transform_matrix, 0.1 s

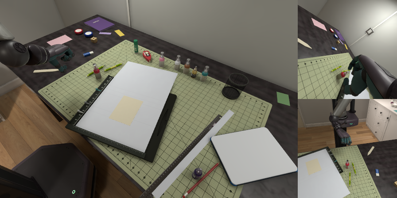R 438 -25 148, 35 -2 -94, 80 52 29, 16, tips 17 25 105, 17 67 106, 6 43 72, -10 40 65, -22 39 58. Camera 219 -648 575, 50 40 -76, 62 -78 0
matrix: -0.480 0.805 0.349 0.438 0.854 0.520 -0.024 -0.025 -0.201 0.286 -0.937 0.148; gripper: 0.016; thumb: 0.017 0.025 0.105; index: 0.017 0.067 0.106; middle: 0.006 0.043 0.072; ring: -0.010 0.040 0.065; little: -0.022 0.039 0.058

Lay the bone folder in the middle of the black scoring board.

matrix: -0.547 0.764 0.341 0.426 0.822 0.567 0.049 0.046 -0.155 0.307 -0.939 0.141; gripper: 0.023; thumb: 0.016 0.020 0.107; index: 0.017 0.073 0.107; middle: 0.006 0.044 0.074; ring: -0.010 0.040 0.067; little: -0.022 0.039 0.060
